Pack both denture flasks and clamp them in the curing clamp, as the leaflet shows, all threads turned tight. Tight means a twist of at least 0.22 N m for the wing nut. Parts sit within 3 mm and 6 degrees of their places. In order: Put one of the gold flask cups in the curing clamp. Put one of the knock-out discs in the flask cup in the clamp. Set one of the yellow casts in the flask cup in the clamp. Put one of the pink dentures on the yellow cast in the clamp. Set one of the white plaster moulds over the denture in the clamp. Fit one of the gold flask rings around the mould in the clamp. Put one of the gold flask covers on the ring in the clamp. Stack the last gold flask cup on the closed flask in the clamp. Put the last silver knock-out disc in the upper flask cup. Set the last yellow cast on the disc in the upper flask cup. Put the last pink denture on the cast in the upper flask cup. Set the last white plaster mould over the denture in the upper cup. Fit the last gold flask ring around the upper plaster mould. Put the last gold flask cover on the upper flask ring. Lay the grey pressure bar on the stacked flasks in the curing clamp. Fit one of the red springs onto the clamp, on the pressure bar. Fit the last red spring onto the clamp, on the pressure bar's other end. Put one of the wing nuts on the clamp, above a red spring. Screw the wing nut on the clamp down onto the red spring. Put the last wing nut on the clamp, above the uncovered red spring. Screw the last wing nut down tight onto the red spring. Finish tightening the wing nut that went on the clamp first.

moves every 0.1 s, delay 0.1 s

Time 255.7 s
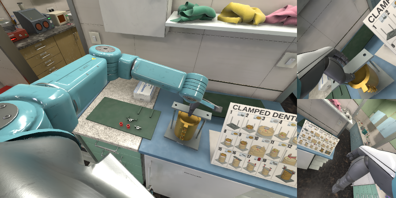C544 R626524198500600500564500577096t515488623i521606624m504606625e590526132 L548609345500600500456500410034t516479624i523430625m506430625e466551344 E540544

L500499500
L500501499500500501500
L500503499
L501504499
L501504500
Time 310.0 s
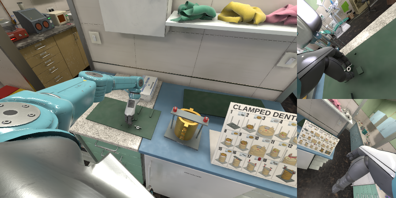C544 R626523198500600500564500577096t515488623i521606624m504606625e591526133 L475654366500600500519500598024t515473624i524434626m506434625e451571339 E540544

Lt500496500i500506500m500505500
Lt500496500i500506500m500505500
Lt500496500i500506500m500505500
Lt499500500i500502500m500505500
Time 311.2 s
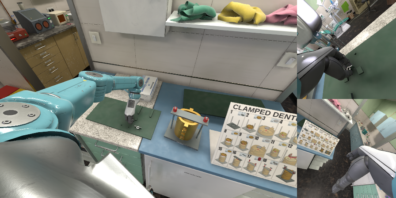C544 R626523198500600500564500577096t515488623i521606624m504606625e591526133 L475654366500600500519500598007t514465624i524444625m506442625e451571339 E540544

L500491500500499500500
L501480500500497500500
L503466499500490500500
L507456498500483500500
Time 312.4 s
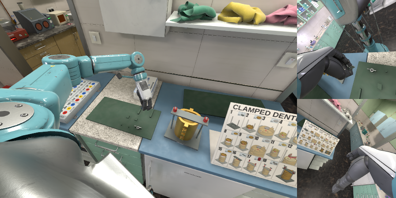C544 R626523198500600500564500577096t515488623i521606624m504606625e591526133 L497618359500600500445500583007t515466624i524444625m506443625e432556341 E540544

L544482486500469499500e498491501
L543482486500469499500
L544482487500469499500
L544482486500468499500t504482493m500509496
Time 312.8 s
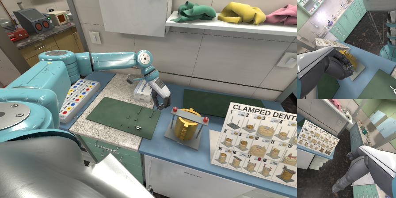C544 R626523198500600500564500577096t515488623i521606624m504606625e591526133 L516610353500600500414499551007t515466624i524444625m506443625e432553341 E540544

L545482486500468499500
L546482485500469500500
L547481485500469500500
L548481484500469499500
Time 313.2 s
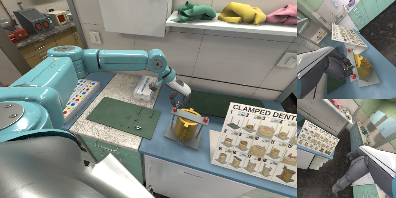C544 R626523198500600500564500577096t515488623i521606624m504606625e591526133 L532604348500600501401500513007t516465624i525444625m507443625e440551344 E540544

L550485484500469499500e550494504
L549492485500471499500
L541508487500474499500
L530523490500478500500
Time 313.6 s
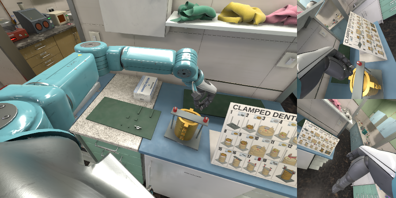C544 R626523198500600500564500577096t515488623i521606624m504606625e591526133 L555597340500600501406500465007t516465624i525444625m507443625e461549345 E540544

L516526495500485500500
L506520499500492500500
L500511500
L499504500500499499500
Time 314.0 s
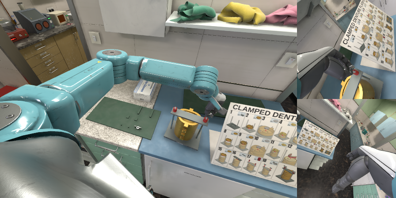C544 R626523198500600500564500577096t515488623i521606624m504606625e591526133 L564605337499600501417500445007t516465624i525444626m507443625e472554343 E540544

hold
hold
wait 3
L500501500
L499502501
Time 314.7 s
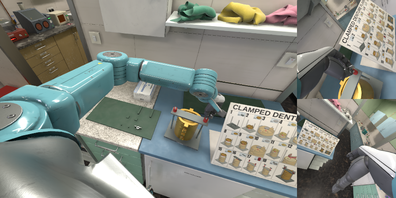C544 R626523198500600500564500577096t515488623i521606624m504606625e591526133 L564607337500600501417501444007t516465624i525444626m507443625e472555342 E540544

L499504501
L499505500
L500506500
L500505500
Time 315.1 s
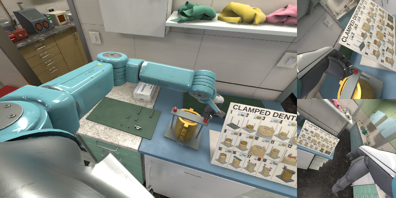C544 R626523198500600500564500577096t515488623i521606624m504606625e591526133 L563608338500600501417501444007t516465624i525444626m507443625e472556342 E540544

L500504500
L500503500
L501503500t502484495m499507497
L500504500500500501500t502483494i497510496
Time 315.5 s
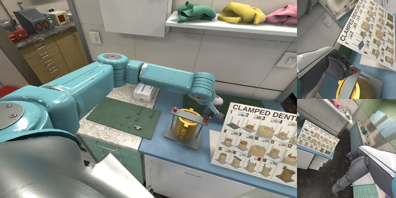C544 R626523198500600500564500577096t515488623i521606624m504606625e591526133 L563610338500600501417501444007t517466624i525444625m507444625e472557342 E540544

L500500500500500500500t502482493i497510496m499508496
hold
L500500501t503482494
hold
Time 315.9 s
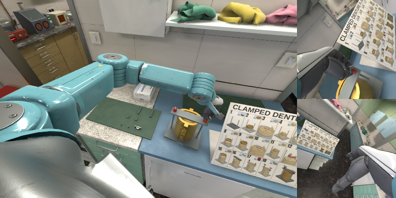C544 R626523198500600500564500577096t515488623i521606624m504606625e591526133 L563610338501600501417501444007t516466624i524444625m506444625e472557342 E540544

hold
hold
L500500501500511501500t502486495i498508497m500505498
L500500501500524501500t502485495
L500500501500534500500t501486495
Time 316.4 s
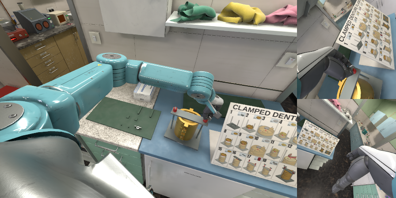C544 R626523198500600500564500577096t515488623i521606624m504606625e591526133 L563610338500600501412500453007t517467624i524444625m506444624e471557343 E540544

L499501500500540500500t501483495i498510497m500505498e492488504
L499501501500543500500t500482494i498511496m500506497
L500501501500542500500i497512496
L500501501500541500500m500507497
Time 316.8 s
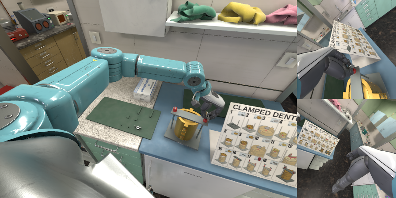C544 R626523198500600500564500577096t515488623i521606624m504606625e591526133 L563609338500600501400500501007t517466624i525443626m506444625e468553344 E540544

L500501502500544500500i497512495
L500501502500547500500
L500501502500548500500
L500501502500548500500
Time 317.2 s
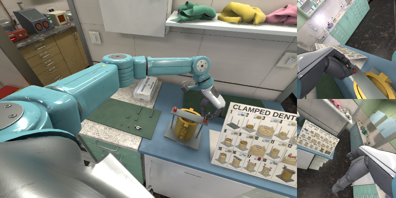C544 R626523198500600500564500577096t515488623i521606624m504606625e591526133 L563609338501600501425500567007t518465624i525443626m506444625e477556341 E540544

L500501501500537500500
L499501501500518500500t498483494i497513495
hold
hold
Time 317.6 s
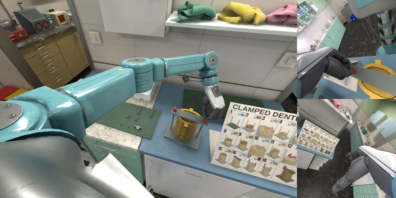C544 R626523198500600500564500577096t515488623i521606624m504606625e591526133 L563609338502600499459501591007t517465624i525443626m506444625e492556335 E540544

hold
L500500501
L500499501
L499498501
L499497501
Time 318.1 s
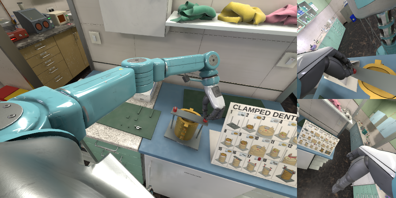C544 R626523198500600500564500577096t515488623i521606624m504606625e591526133 L564609338501600500459501591007t517465624i525443626m506444625e492556334 E540544

L500500500500500500500
hold
L500500501
hold
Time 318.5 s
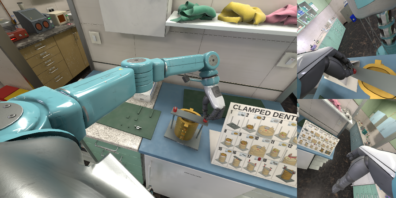C544 R626523198500600500564500577096t515488623i521606624m504606625e591526133 L564609338502600500459501591007t517465624i525443626m506444625e492556334 E540544

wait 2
Lt499486495i497511496m500506497
L500500500t499494499i499504499m500503499
L500500500501500501500t500501500i500499500m500499500
L500500499t500501500i500499500
L501500499t500501500i500498500m500498500
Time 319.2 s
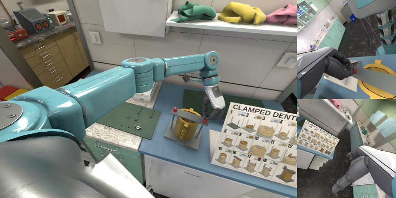C544 R626523198500600500564500577096t515488623i521606624m504606625e591526133 L564609338501600500459500591010t517467625i525442626m506442625e492556334 E540544

Lt500502500i500498500m500497500
L501499498t500504499i500495499m500494500
L501499497t499510499i499489499m500489500
L501499497t499515500i499485500m500486500
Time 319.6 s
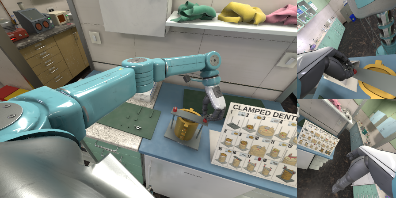C544 R626523198500600500564500577096t515488623i521606624m504606625e591526133 L564609337501600500459500591018t517471624i525438625m506438625e492556334 E540544

L501500498t499513500i499487500m500488500
L501500498500500501500t499506500
L502500497
L502499497
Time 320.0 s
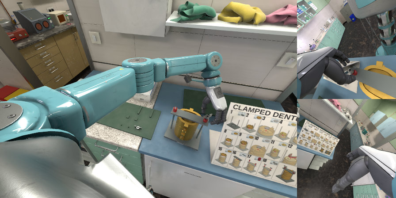C544 R626523198500600500564500577096t515488623i521606624m504606625e591526133 L564609336500600500459500591045t515484624i524424625m506424625e493556334 E540544

L501499497
hold
hold
hold
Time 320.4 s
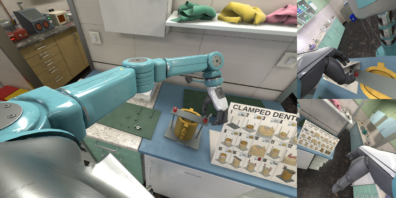C544 R626523198500600500564500577096t515488623i521606624m504606625e591526133 L565609335500600501459499591045t515483624i524423625m506424625e493556334 E540544

L507500498
L512500497
L514500495
L513500493
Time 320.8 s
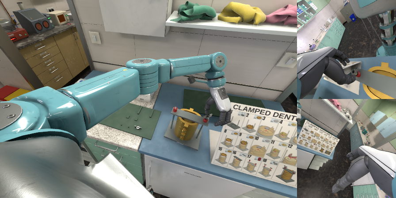C544 R626523198500600500564500577096t515488623i521606624m504606625e591526133 L568609334500600500459500591045t515483624i524423625m506424625e496556332 E540544

L510500490
L507500488499500500500t500498500
L504500486
L500500485t500495500
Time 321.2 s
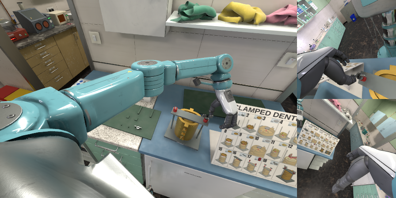C544 R626523198500600500564500577096t515488623i521606624m504606625e591526132 L572609330499600500459500591048t515487624i524423625m506424625e500555329 E540544

L495500487t500494500
L490500489t501494500
L487501493500500500500t502495500
L486501496t503496500
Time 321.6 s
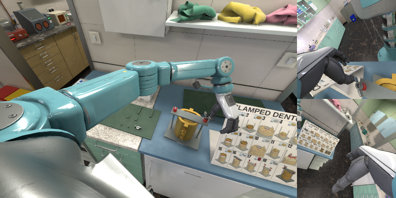C544 R626523198500600500564500577096t515488623i521606624m504606625e591526133 L570609326500600500459500591045t513483624i524423625m506424625e495557332 E540544

L486500501e484499509
L486500505t503499500
L489500510t503501500
L492501513t503503500
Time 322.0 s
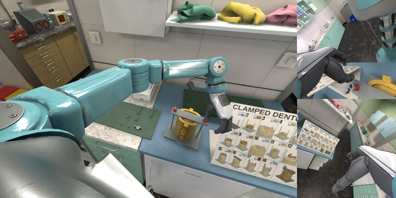C544 R626523198500600500564500577096t515488623i521606624m504606625e591526133 L563609326500600500459500591039t514478624i524423625m506424625e489557336 E540544

L497501515t503504500
L501501515t502506501
L506501513t500507501
L509500511t499507501
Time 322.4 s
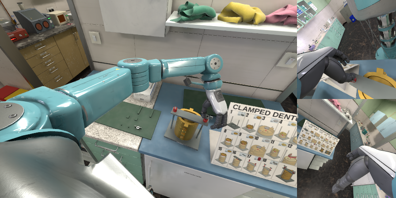C544 R626523198500600500564500577096t515488623i521606624m504606625e591526133 L563609332499600500459500591040t518479624i524423625m506424625e489557336 E540544

L512500508t497506500
L515500503t496505500
L515500498t495504500
L514500494t494502500
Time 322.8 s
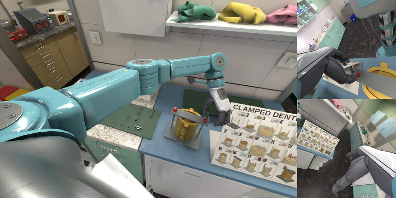C544 R626523198500600500564500577096t515488623i521606624m504606625e591526133 L568609334499600499459500591047t519486625i524423625m506424625e496556332 E540544

L512500490t494499499
L509499487t495496499
L505499485t496494499
L500500485t498493500
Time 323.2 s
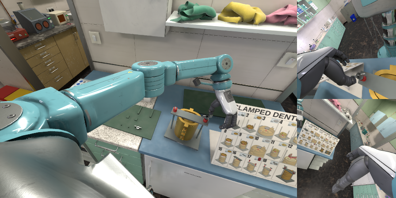C544 R626523198500600500564500577096t515488623i521606624m504606625e591526133 L572609330499600500459500591050t513489624i524423625m506424625e500556329 E540544

L495500487t500492500
L491500489t502493500
L488500492t504494500e483501511
L486501496t504495500e482499511
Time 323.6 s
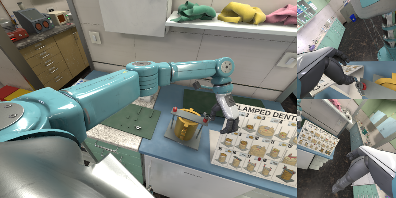C544 R626523198500600500564500577096t515488623i521606624m504606625e591526133 L570609326500600500459500591045t511484624i524423625m506424625e496557332 E540544

L485500501t505496500e484500509
L486500505t505498500
L489500509t505501500
L492501512t504503501
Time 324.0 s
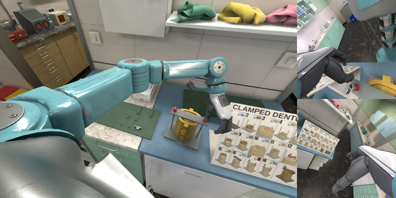C544 R626523198500600500564500577096t515488623i521606624m504606625e591526133 L564609326500600500459500591039t514477624i524423625m506424625e489557336 E540544

L496501514t504504501
L500501515t503506501
L505501514t501507500
L509501511t499507500
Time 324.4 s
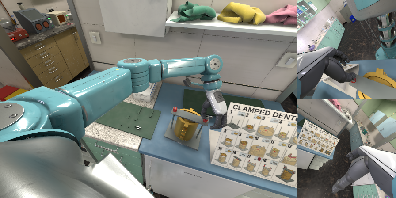C544 R626523198500600500564500577096t515488623i521606624m504606625e591526133 L563609332499600500459500591040t519478624i524423625m506424625e489557336 E540544

L513500508t497506500
L515500504t496505500
L515500499t495504500
L514499494t494502500
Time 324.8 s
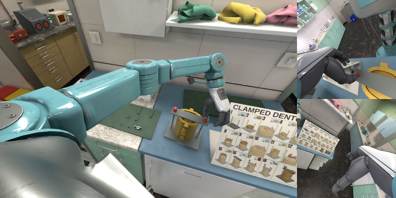C544 R626523198500600500564500577096t515488623i521606624m504606625e591526133 L567610334499600499459500591047t520486624i524423625m506424625e496556332 E540544

L512499490t494499500
L509499488t494496500
L505500486t495494500
L502500485t497493500
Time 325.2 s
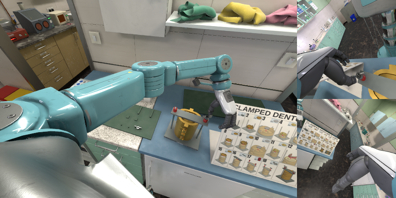C544 R626523198500600500564500577096t515488623i521606624m504606625e591526133 L571610331499600500459500591051t514489624i524423625m506424625e500556329 E540544

L500500490t500492500
Lt502493500
Lt503494500
Lt504496500
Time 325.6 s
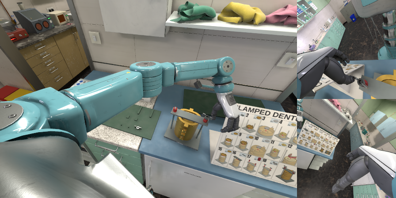C544 R626523198500600500564500577096t515488623i521606624m504606625e591526133 L572610328500600500459500591044t511483625i524423625m506424625e499557330 E540544

hold
Lt504498499
Lt504498499
hold
